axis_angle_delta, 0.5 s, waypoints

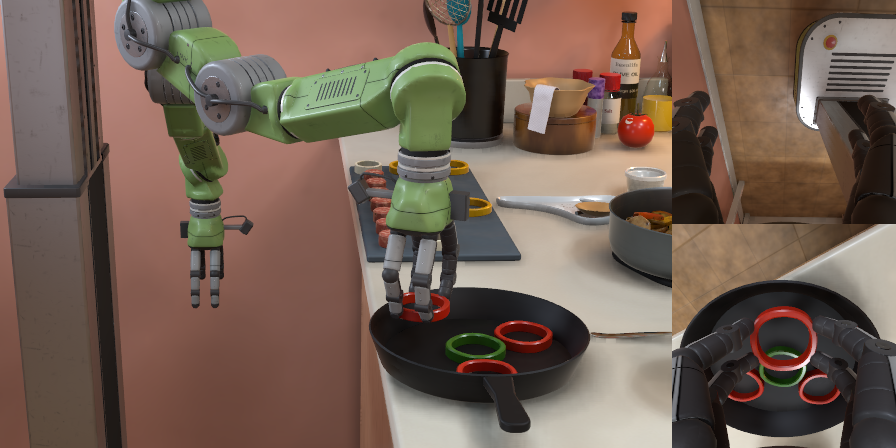R 405 -527 978, 0 0 -100, 42 91 0, 50, tips 18 -33 146, 18 33 146, -18 33 146, -18 -33 146. L 86 283 679, 0 0 -100, 0 -100 0, 126, tips 18 74 147, 18 -74 147, -18 -74 147, -18 74 147. Base. Camera 259 -1703 1455, 4 95 -31, 100 -4 0

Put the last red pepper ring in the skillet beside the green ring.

right position: 0.0 0.2 0.0; gripper: 3.6; thumb: 0.0 0.4 -0.1; index: 0.0 -0.7 -0.1; middle: 0.0 -0.7 -0.1; ring: 0.0 0.7 -0.1
left position: 0.1 0.1 0.0; rotation: -0.81 -0.58 0.04 0.1
base: 0.0 0.0 0.0
